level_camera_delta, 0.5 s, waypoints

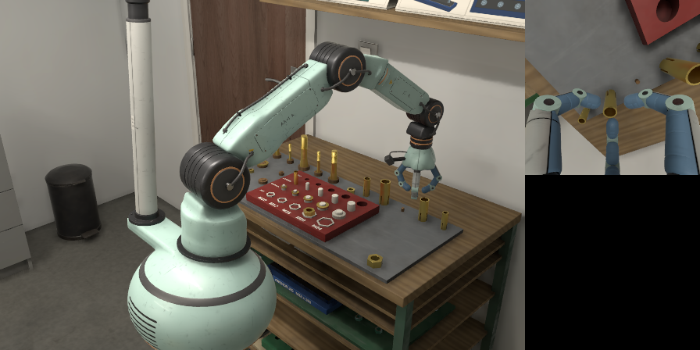R 417 761 1414, 0 100 0, 33 0 94, 36, tips 0 -26 132, 23 13 132, -22 13 132. Base. Camera 1681, -1 44 90, 100 3 0

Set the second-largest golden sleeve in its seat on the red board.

R529514500501499499501t500500500i500500500m500500500
